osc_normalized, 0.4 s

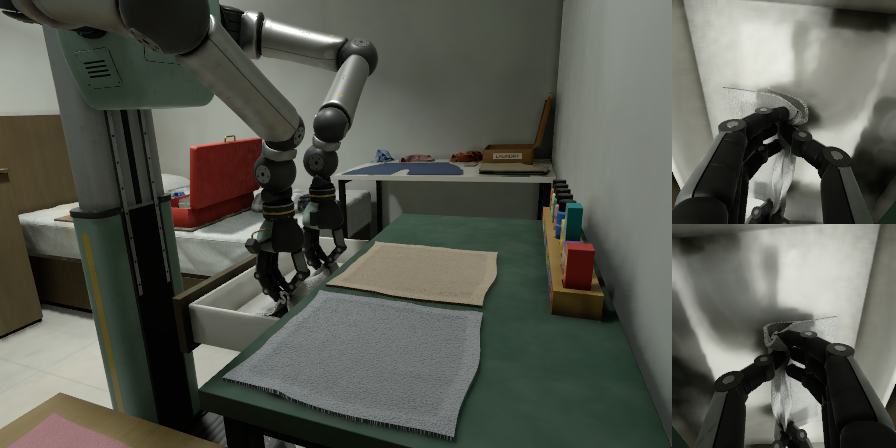R 381 -72 790, 0 0 -100, -100 -1 0, 4, tips 0 -7 142, 23 8 144, 0 14 147, -23 8 145. L 387 100 789, -1 0 -100, 100 0 -1, 3, tips 0 6 143, 23 -4 144, 0 -14 148, -23 -7 146. Base. Camera 802 -735 1121, -40 88 -25, 91 40 -5

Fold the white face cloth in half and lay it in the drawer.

[0.117, -0.001, -0.088, 0.000, 0.000, 0.000, 1.00, 0.000, 0.000, 0.000, 0.000, 0.000, 0.000, 0.000, 0.000, 0.000, 0.000, 0.000, 0.000, 0.114, 0.003, -0.086, 0.000, 0.000, 0.000, 1.00, 0.000, 0.000, 0.000, 0.000, 0.000, 0.000, 0.000, 0.000, 0.000, 0.000, 0.000, 0.000, 0.000, 0.000, 0.000]
